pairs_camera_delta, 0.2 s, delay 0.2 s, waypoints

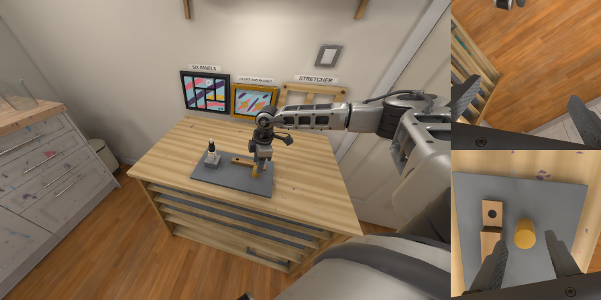R 129 58 602, 0 76 65, 4 65 -76, 48. L -363 161 157, 0 76 65, -89 30 -34, 110. Base. Head -27 41. Camera 516, 0 -76 -65

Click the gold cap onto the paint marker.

R: position x=+0 y=+13 z=+14 rotation rx=+0.2 ry=+0.0 rz=+0.0 | L: position x=+0 y=+0 z=+0 | base forward=+0 left=+0 turn_left=+0.0 | head pan=+0.5 tilt=+0.0
